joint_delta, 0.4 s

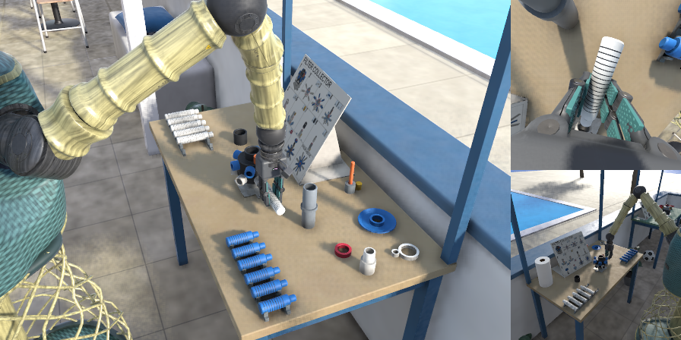R joints 144 41 -10 117 -60 -29 -32, 570 -504 867, 0 0 -100, -80 60 1, 27. Torso joints 673. Base. Camera -445 -1096 1775, 69 44 -57, 53 -85 -2

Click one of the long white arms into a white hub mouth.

R492498503498497506505473 B500500500
